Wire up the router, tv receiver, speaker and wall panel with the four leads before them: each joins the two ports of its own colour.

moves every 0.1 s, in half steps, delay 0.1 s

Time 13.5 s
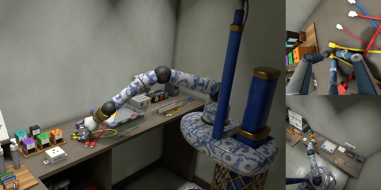C521 R420687560433573511573568489016t500483646i514507646m486507646e529594566

Ri501502501m499502501
hold
Ri501504501
Rt500502500i499502501m501502501
R497502502t500504500i497500501m503500501
R496502500t500504500
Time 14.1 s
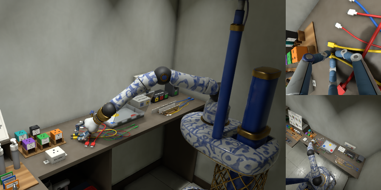C521 R421687560433573511572568489015t500484646i514506646m487506646e528595566

Rt500504500i496500501m503500501
R500504500t500504501i496499501m504499501
Rt500504500i496499500
Rt500505500i495499500m505499500
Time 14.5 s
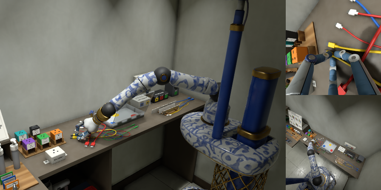C521 R420687560433573511572568489005t500489647i510504647m490504647e528595566

Ri494499500m506499500
Rt500500499m506499500
R498500501t500500499i493498499m502501499
R498498501t500504498i495499497m506499497
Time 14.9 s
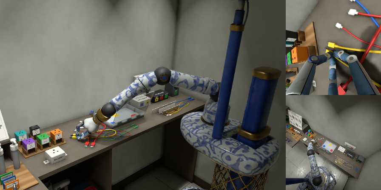C521 R420687560433573511572568489002t500490647i508503648m492502648e528595566

R500494500t500508498i491497495m510497495
R500488500t500509496i489495493m513495493
R501480502t500507497
R501476502
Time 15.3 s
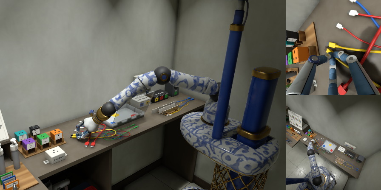C521 R420685560433573511572568489000t500494646i507503648m492503648e529593567

R500474500t500506497
R500474500
R502482499
hold
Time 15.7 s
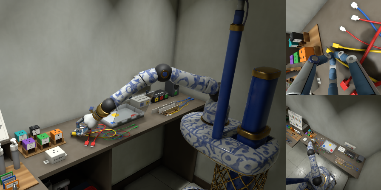C521 R420680560433573511572568489000t500494646i507503647m492503648e530590568

Rt500505498i491495495m511496495
hold
Rt500506497m511496494
Ri489494493m512495493
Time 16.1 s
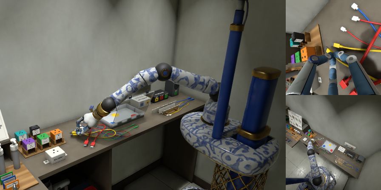C521 R420680560433573511572568489000t500493647i507503648m492503648e530590568

Rt500507496
R499486498t500506497i490495494m511495494
R497456495498498504500
R495428491496496509500i490495495
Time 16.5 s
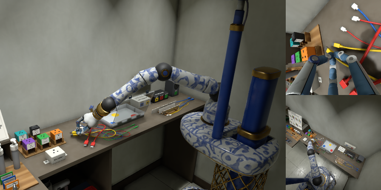C521 R420677560433573511572568489000t500494646i507504647m492503648e531587569

R491410485496496512500
R489404481497496514500
R489402481498498513500
R491400482498500513500
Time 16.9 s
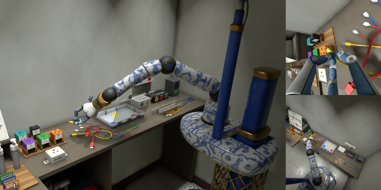C521 R417658556426567507566575489000t500494646i507504648m492503648e535577568

R492400484497502514500
R495406484497504518500
R498414489497504525500i490495494
R501426495497504530500i489494493m512495493
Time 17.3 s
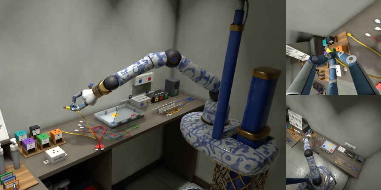C521 R416636553418557507555582486000t500494646i507504648m492503648e542568563

R502442496498502524500e534482421
R504464500499502517500e519486477
R503474505498504515500t500507497e505484525
R501468502499502517500
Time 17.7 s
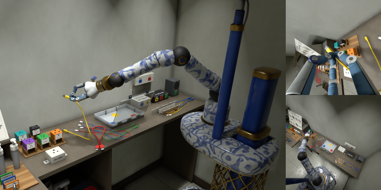C521 R416625553410542508541590484000t500494646i507503647m492503648e547564556

R503456501500502523500
R505444504498502532500i489494494
R507428508496500535500
R508420509498500536500
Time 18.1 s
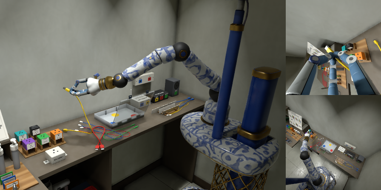C521 R417614553403524509522596482000t500494647i507504648m492503648e548560564

R510412513500502531500
R512408516499502522500
R514402520498500513500
R514402524
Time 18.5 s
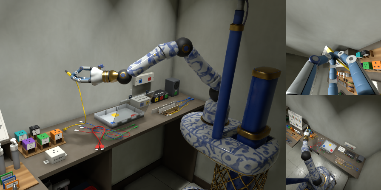C521 R419593556401505509503598481000t500494647i507504648m492503648e554554567

R515402526501502502500
R517402525
R517402525m512494493
R519406528
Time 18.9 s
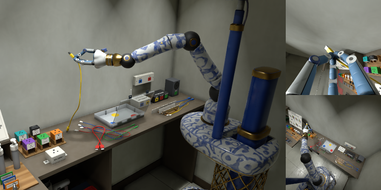C521 R422572561401503510501598481000t500494647i507504648m492503648e563546569

R518416526
R515428521
R511442519
R508456514
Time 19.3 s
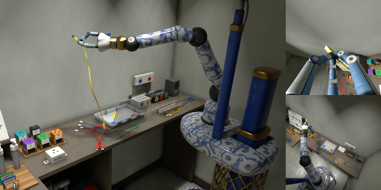C521 R426554567401503510501598481000t500494647i507504648m492503648e569543569

R505474509
R502488503
hold
hold
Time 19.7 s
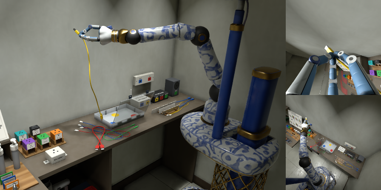C521 R427549568401503510501598481000t500494647i507504648m492503648e570542569

hold
hold
hold
hold
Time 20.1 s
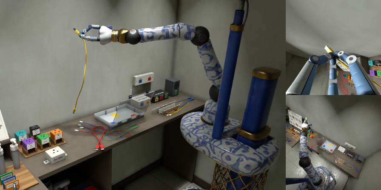C521 R427549568401503510501598481000t500494647i507504648m492503648e570542569

hold
hold
hold
hold
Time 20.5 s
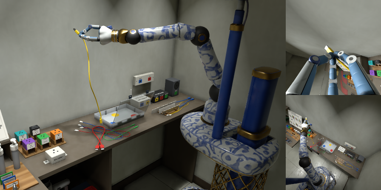C521 R427549568401503510501598481000t500494647i507504648m492503648e570542569

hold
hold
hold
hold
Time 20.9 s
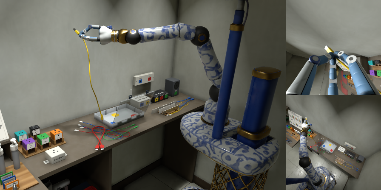C521 R427549568401503510501598481000t500494647i507504648m492503648e570542569

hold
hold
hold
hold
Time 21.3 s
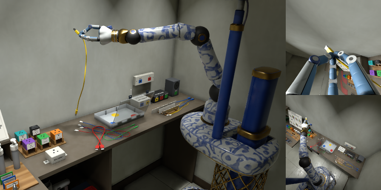C521 R427549568401503510501598481000t500494647i507504648m492503648e570542569

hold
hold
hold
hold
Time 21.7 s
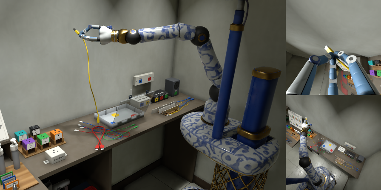C521 R427549568401503510501598481000t500494647i507504648m492503648e570542569

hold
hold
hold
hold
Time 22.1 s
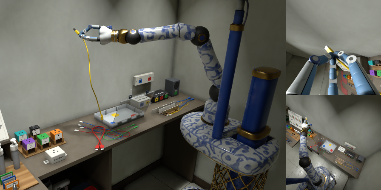C521 R427549568401503510501598481000t500494647i507504648m492503648e570542569

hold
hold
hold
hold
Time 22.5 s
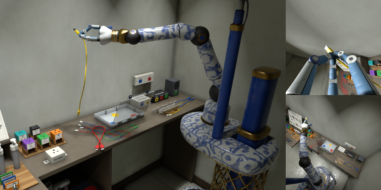C521 R427549568401503510501598481000t500494647i507504648m492503648e570542569

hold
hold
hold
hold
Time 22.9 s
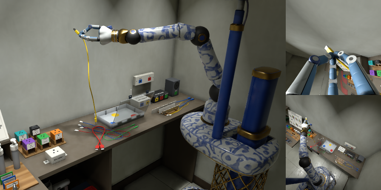C521 R427549568401503510501598481000t500494647i507504648m492503648e570542569

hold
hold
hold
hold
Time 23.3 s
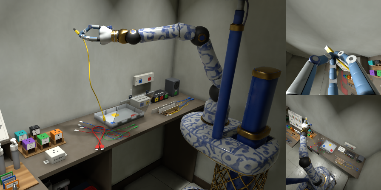C521 R427549568401503510501598481000t500494647i507504648m492503648e570542569

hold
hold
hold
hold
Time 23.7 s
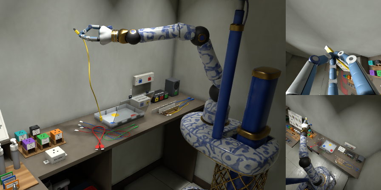C521 R427549568401503510501598481000t500494647i507504648m492503648e570542569

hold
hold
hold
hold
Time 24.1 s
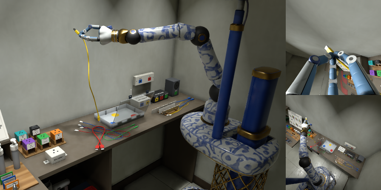C521 R427549568401503510501598481000t500494647i507504648m492503648e570542569

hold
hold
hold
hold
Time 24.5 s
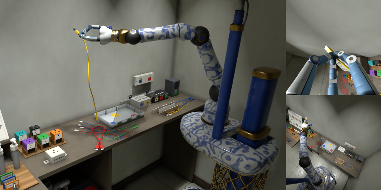C521 R427549568401503510501598481000t500494647i507504648m492503648e570542569

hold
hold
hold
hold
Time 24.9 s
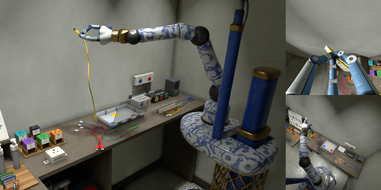C521 R427549568401503510501598481000t500494647i507504648m492503648e570542569

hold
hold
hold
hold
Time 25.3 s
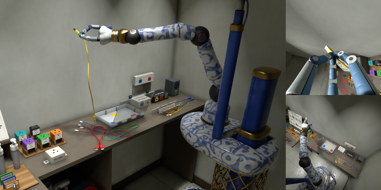C521 R427549568401503510501598481000t500494647i507504648m492503648e570542569

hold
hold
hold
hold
